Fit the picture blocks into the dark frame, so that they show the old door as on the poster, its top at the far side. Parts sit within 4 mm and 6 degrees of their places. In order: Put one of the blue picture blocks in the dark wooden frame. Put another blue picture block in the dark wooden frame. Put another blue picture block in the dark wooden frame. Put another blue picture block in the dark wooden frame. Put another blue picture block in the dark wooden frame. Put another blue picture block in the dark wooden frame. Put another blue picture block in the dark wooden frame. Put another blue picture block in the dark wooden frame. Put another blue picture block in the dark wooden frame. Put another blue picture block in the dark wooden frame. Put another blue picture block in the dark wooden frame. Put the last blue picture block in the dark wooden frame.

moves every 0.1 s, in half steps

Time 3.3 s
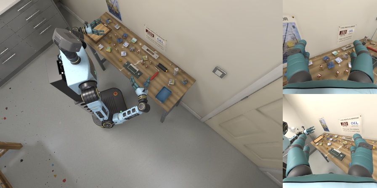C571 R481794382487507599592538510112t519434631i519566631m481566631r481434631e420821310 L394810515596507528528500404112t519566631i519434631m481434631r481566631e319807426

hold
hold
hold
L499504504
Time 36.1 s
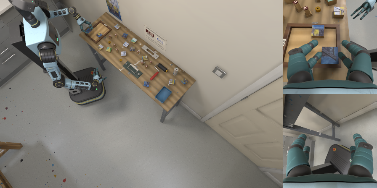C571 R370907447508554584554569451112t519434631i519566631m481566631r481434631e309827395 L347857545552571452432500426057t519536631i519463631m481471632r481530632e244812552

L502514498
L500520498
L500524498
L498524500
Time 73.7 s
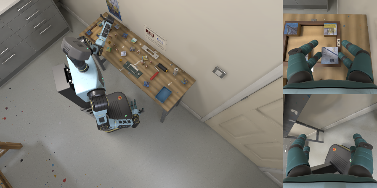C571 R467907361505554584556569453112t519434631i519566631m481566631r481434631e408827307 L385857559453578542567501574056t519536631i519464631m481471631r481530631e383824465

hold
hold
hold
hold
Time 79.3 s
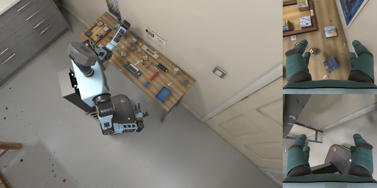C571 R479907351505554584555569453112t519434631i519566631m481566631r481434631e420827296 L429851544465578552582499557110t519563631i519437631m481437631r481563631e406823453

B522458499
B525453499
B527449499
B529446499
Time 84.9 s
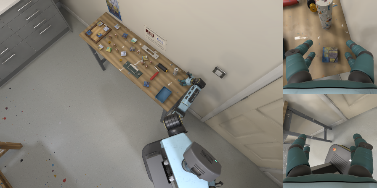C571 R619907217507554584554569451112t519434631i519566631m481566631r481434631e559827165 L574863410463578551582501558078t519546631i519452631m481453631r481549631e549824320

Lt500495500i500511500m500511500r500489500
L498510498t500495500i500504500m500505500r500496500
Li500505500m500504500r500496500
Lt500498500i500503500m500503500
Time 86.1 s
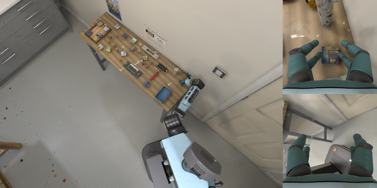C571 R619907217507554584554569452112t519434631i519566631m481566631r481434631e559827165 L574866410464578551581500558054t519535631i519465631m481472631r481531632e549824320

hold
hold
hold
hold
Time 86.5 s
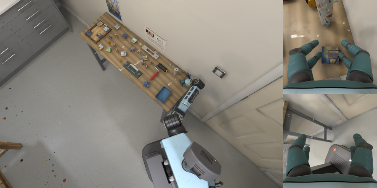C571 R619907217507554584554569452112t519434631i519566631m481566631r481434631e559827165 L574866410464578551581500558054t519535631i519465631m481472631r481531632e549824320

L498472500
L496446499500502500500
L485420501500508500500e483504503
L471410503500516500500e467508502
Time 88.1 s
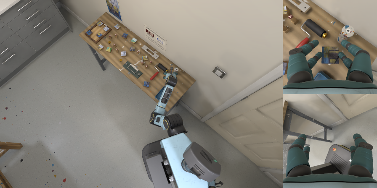C571 R619907217507554584554569452112t519434631i519566631m481566631r481434631e559827165 L541848415507578562599500489054t519535631i519465631m481472631r481531632e509825312

L417496508502548500500
L417496508502548500500
L417498508502548500500
L417498508500550500500
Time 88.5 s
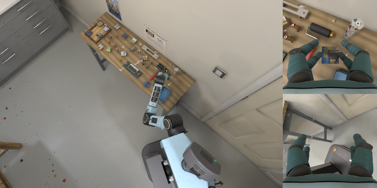C571 R619907217507554584554569452112t519434631i519566631m481566631r481434631e559827165 L528848416523578558593500463054t519535631i519465631m481472631r481531632e497819311

L415500510500550500500
L417506508500548500500
L423518508500544498500
L436528506502538498500
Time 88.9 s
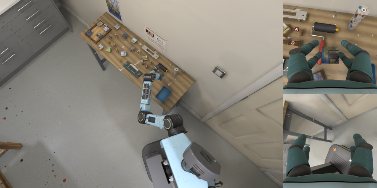C571 R619907217507554584554569452112t519434631i519566631m481566631r481434631e559827165 L515849418538578550580500440054t519535631i519465631m481472631r481531632e490813314

L456526504502526500500
hold
L492506498
hold
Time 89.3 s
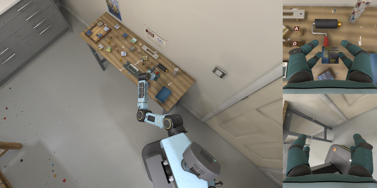C571 R619907217507554584554569451112t519434631i519566631m481566631r481434631e559827165 L510853418543577546573500431054t519535631i519465631m481472631r481531632e489811316

hold
hold
hold
hold
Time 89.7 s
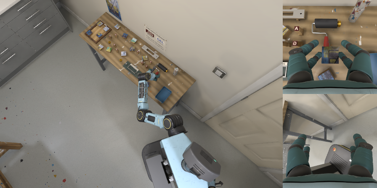C571 R619907217507554584554569451112t519434631i519566631m481566631r481434631e559827165 L510853418543578546573500431054t519535631i519465631m481472631r481531632e489811316

L502498498
hold
hold
L502498498 B499501500
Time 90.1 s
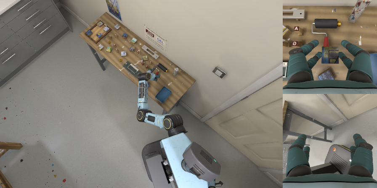C571 R619907217507554584554569451112t519434631i519566631m481566631r481434631e559827165 L510853418543578546573500431054t519535631i519465631m481472631r481531632e489811316

B497505500
B495510500
B492515500
B488521500
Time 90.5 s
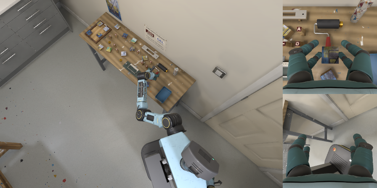C571 R617907220507554584554569452112t519434631i519566631m481566631r481434631e556827167 L508852420543578546573501431054t519535631i519465631m481472631r481531632e486811319

B485526500
B482531500
B479536500
B477541500
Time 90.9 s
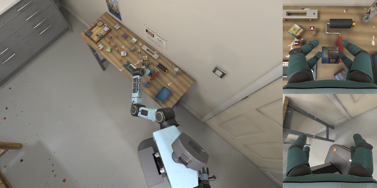C571 R606907229507554584554569452112t519434631i519566631m481566631r481434631e545827177 L497853430543578546573501431054t519535631i519465631m481472631r481531632e475811328

B475544501
B472548501
B470552500
B468556500
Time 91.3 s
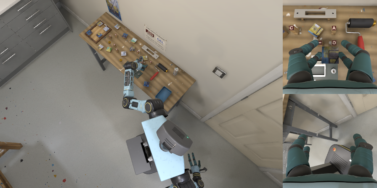C571 R589907244507554584554569452112t519434631i519566631m481566631r481434631e529827192 L480853445543578546573501432054t519535631i519465631m481472631r481531632e459811343

B467559500
B465561501
B464564500
B462565500
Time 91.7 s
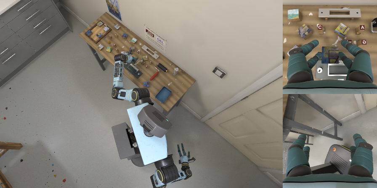C571 R568907263507554584554569452112t519434631i519566631m481566631r481434631e508827211 L458853464543578546573500432054t519535631i519465631m481472631r481531632e437811362

B462567500
B461568501
B461569501
B461568500
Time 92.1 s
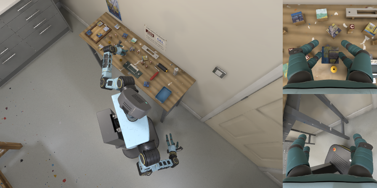C571 R544907284507554584554569452112t519434631i519566631m481566631r481434631e484827232 L434853485543578546573500432054t519535631i519465631m481472631r481531632e413811383

B462568500
B462567500
B462566501
B463564501
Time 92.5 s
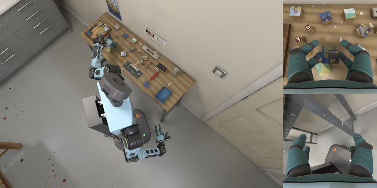C571 R520907306507554584554569452112t519434631i519566631m481566631r481434631e460827253 L410853506543578546573500432054t519535631i519465631m481472631r481531632e390811404

B464562501
B466560500
B467557500
B469554500
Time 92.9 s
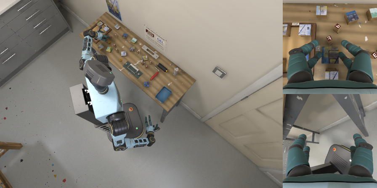C571 R499907325507554584555569452112t519434631i519566631m481566631r481434631e439827272 L389853525543578546573500432054t519535631i519465631m481472631r481531632e368811423

B471550500
B474547500
B476543500
B479538501
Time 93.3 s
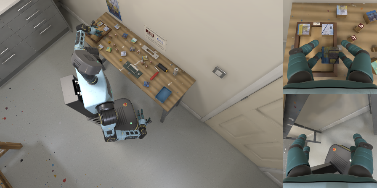C571 R482907339507554584555569452112t519434631i519566631m481566631r481434631e422827286 L372853540543578546573500432054t519535631i519465631m481472631r481531632e351811437

B481533500
B484528500
B487523500
B490517501
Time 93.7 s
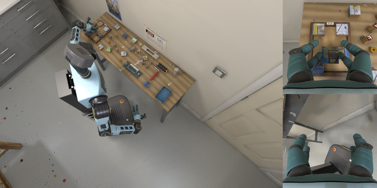C571 R472907349507554584555569452112t519434631i519566631m481566631r481434631e412827296 L361853549543578546573500432054t519535631i519465631m481472631r481531632e341811446

B493512500
B496507500
hold
hold
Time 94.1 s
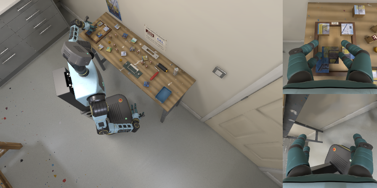C571 R469907351507554584555569452112t519434631i519566631m481566631r481434631e409827298 L358853551543578546573500432054t519535631i519465631m481472631r481531632e338811449

hold
hold
hold
L487500514
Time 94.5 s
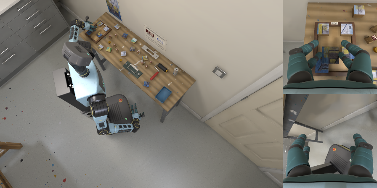C571 R469907351506554584555569452112t519434631i519566631m481566631r481434631e409827298 L358853551543578546573500432054t519535631i519465631m481472631r481531632e338811449

L477502526500498500500
L469508533
L472518531
L479520523
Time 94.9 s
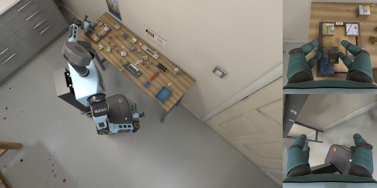C571 R469907351506554584555569452112t519434631i519566631m481566631r481434631e409827298 L355854556543578546574500432054t519535631i519465631m481472631r481531632e339810454

L488518512
L495512503
L500508500
hold
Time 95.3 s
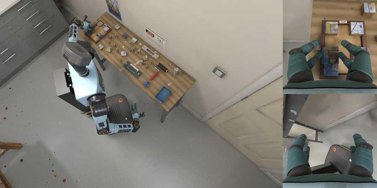C571 R469907351506554584555569452112t519434631i519566631m481566631r481434631e409827298 L353857557543578547574500432054t519535631i519465631m481472631r481531632e339809456

hold
hold
hold
hold
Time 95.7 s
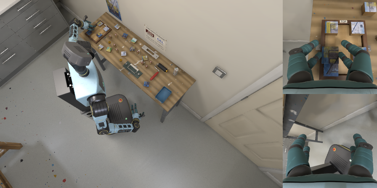C571 R469907351506554584555569452112t519434631i519566631m481566631r481434631e409827298 L353857558542578547574500433054t519535631i519465631m481472631r481531632e340810456

hold
hold
L509498498
L515500499500502500500
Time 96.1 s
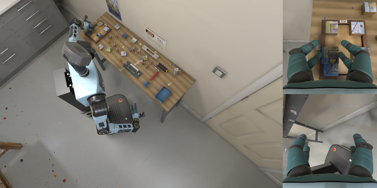C571 R469907351506554584555569452112t519434631i519566631m481566631r481434631e409827298 L353857557542578547574500433054t519535631i519465631m481472631r481531632e340810456

L515502499
L508506500
L502512498
L500518498
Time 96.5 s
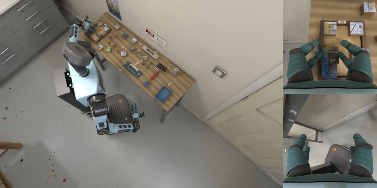C571 R469907351506554584555569452112t519434631i519566631m481566631r481434631e409827298 L355858558543578546573500432054t519535631i519465631m481472631r481531632e340810456

L500522498
L500522498
L502522498
L502518498
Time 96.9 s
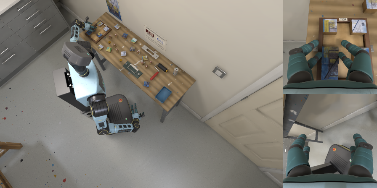C571 R469907351506554584555569452112t519434631i519566631m481566631r481434631e409827298 L355862558543578546573500432054t519535631i519465631m481472631r481531632e341811457

L498512498
L496506497
L494502497
hold
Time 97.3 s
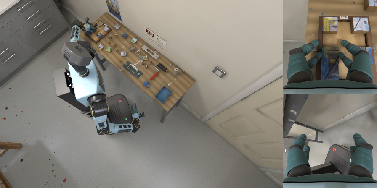C571 R469907351506554584555569452112t519434631i519566631m481566631r481434631e409827298 L355864558543578546573500432054t519535631i519465631m481472631r481531632e342811457

hold
L498498498
hold
hold
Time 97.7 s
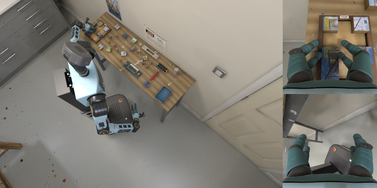C571 R469907351506554584555569452112t519434631i519566631m481566631r481434631e409827298 L354864558543578546573500432054t519535631i519465631m481472631r481531632e342811457

hold
hold
hold
Lm500507499r500493499
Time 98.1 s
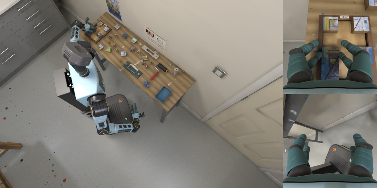C571 R469907351506554584555569452112t519434631i519566631m481566631r481434631e409827298 L354864558543578546573500432054t519535631i519465631m481472631r481531632e342811457

L498496498m500499500r500499500
L498494498t500502500i500498500m500498500r500502500
L500492498t500505500i500495500m500496500r500504500
L500486498t500511500i500489500m500484499r500514499
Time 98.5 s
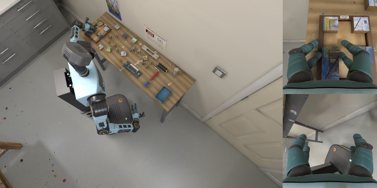C571 R469907351506554584555569452112t519434631i519566631m481566631r481434631e409827298 L354864558543578546573500432057t519537631i519463631m481470631r481533632e342811457

L500476498t500521500i500479500m500474499r500526498
L503454496t500522501i500475500m500470500r500528499
L509432494500496500500t500517500i500482500r500520499
L533422486500488500500i500490499
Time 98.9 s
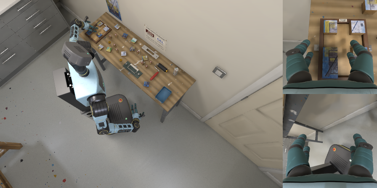C571 R469907351506554584555569452112t519434631i519566631m481566631r481434631e409827298 L354858557543578546574500432104t519561632i519440632m481441632r481560631e340810456

L560426473500478500500
L589446460500466500500r500501500
L609464450500458500500
L623480444500454498500
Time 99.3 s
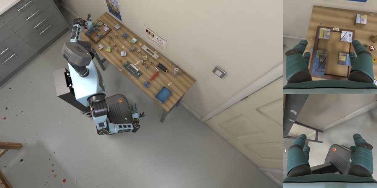C571 R469907351507554584555569452112t519434631i519566631m481566631r481434631e409827298 L365849553534578552583501444110t519563632i519437631m481437631r481563631e339813448

L627490443500452498500
L629494441501452496500
L629496443500452498500
L629496443500452498500
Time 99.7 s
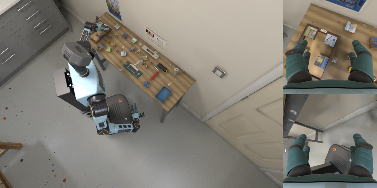C571 R469907351506554584555569452112t519434631i519566631m481566631r481434631e409827298 L385848544520578559595500468110t519563632i519437631m481437631r481563631e348821441

L629496443500450498500e594544486
L629496443500450498500
L627498443500450500500
L621502442500452500500
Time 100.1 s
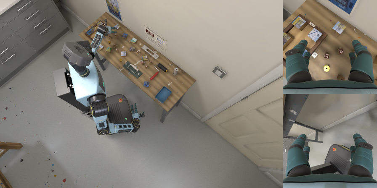C571 R469907351506554584554569452112t519434631i519566631m481566631r481434631e409827298 L405848535504578562600500494110t519563631i519437631m481437631r481563631e364828439

L614506445502454500500
L595518453502462500500
L572528463502470500500e565504490
L543526478
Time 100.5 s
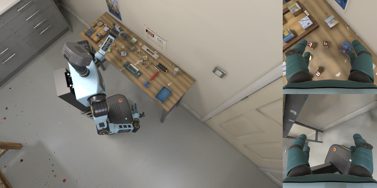C571 R469907351506554584554569452112t519434631i519566631m481566631r481434631e409827298 L421850528489578562599500517110t519563631i519437631m481437631r481563631e380830437

L521518488
hold
hold
hold
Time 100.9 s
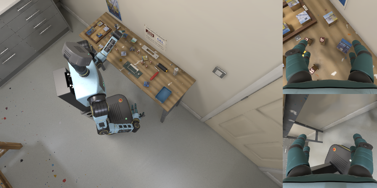C571 R469907351506554584554569452112t519434631i519566631m481566631r481434631e409827298 L423853526487578562598500520110t519563631i519437631m481437631r481563631e382830437

hold
hold
L496500499
L494500501
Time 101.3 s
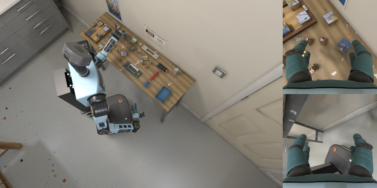C571 R469907351506554584554569452112t519434631i519566631m481566631r481434631e409827298 L423853526487578562598500520110t519563631i519437631m481437631r481563631e382830437

hold
hold
hold
hold
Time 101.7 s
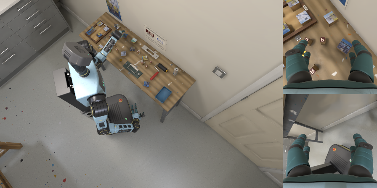C571 R469907351506554584554569452112t519434631i519566631m481566631r481434631e409827298 L423853526487578562598500520110t519563631i519437631m481437631r481563631e381830437

B501498500
B505491500
B511481500
B517471500
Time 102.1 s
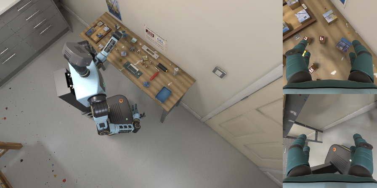C571 R471907349507554584555568452112t519434631i519566631m481566631r481434631e412827296 L425853525488578561598500520110t519563631i519437631m481437631r481563631e384830434

B522462500
B527454500
B531448501
B534443501
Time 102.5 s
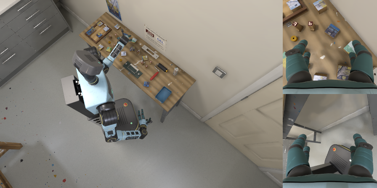C571 R488907335506554584555569452112t519434631i519566631m481566631r481434631e428827282 L441853510487578562598500520110t519563631i519437631m481437631r481563631e400830421

B535440501
B535439500
B535440500
B534442500
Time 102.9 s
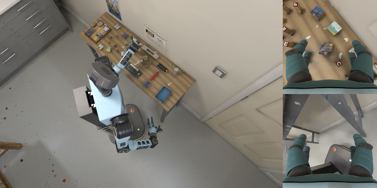C571 R509907317506554584554569452112t519434631i519566631m481566631r481434631e449827264 L463853492487578562598500520110t519563631i519437631m481437631r481563631e421830402

B532446501
B528452501
B524460500
B519468500
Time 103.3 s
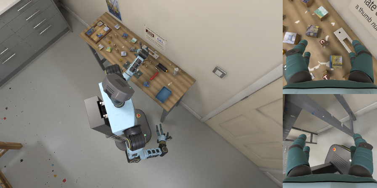C571 R528907301506554584554569452112t519434631i519566631m481566631r481434631e467827249 L481852476487577562598500521110t519563631i519437631m481437631r481563631e439830387

B513478500
B507488500
hold
hold
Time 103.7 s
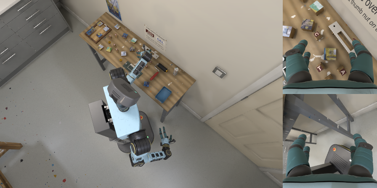C571 R533907297506554584555569452112t519434631i519566631m481566631r481434631e473827244 L486853472487577562598500521110t519563631i519437631m481437631r481563631e444830382

hold
hold
hold
hold
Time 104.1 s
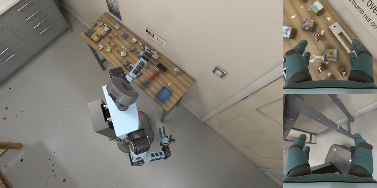C571 R533907297506554584555569452112t519434631i519566631m481566631r481434631e473827244 L485853472487578562598500521110t519563631i519437631m481437631r481563631e444830383

hold
hold
hold
hold
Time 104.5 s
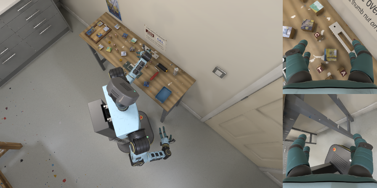C571 R533907297506554584555569452112t519434631i519566631m481566631r481434631e473827244 L485853472487578562598500521110t519563631i519437631m481437631r481563631e444830383

hold
hold
hold
L500522500t500496500i500505500m500504500r500495500
